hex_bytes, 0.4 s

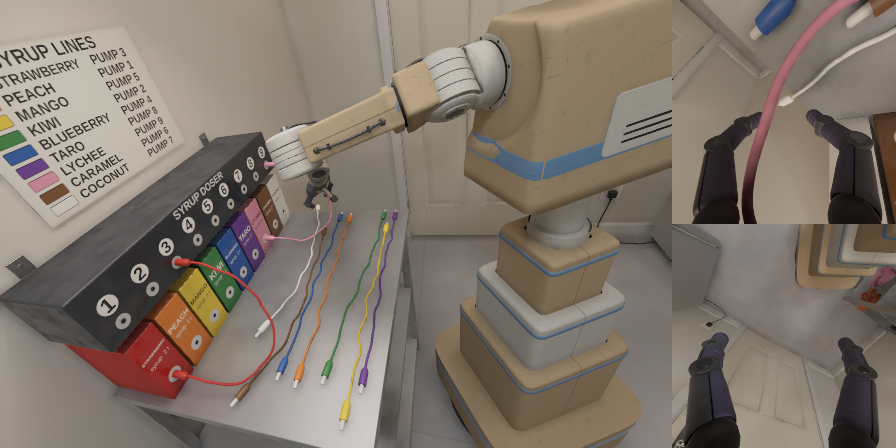R 696 324 954, 0 100 0, -97 0 -25, 126, tips 0 -74 146, 0 74 147. L -180 540 936, -19 81 56, -78 22 -58, 47, tips 0 35 147, 0 -29 147. Base. Camera 609, -13 57 81, 98 22 0

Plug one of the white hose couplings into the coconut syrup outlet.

80080080080080080000080080080080080080078C7968D88A387EB5FAA78007C37EF800800800800800800
